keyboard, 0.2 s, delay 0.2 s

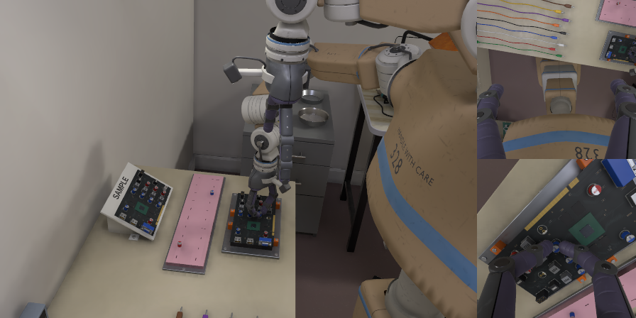R 105 804 998, 0 100 0, -78 0 -63, 5, tips 0 -12 145, 0 10 146. L 80 378 630, 0 100 0, -11 0 99, 126, tips 0 75 146, 0 -74 147. Base. Camera 848, 3 54 84, 100 -6 0

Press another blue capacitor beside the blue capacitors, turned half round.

R> x5 thumb 0 -2 1 index 0 3 1
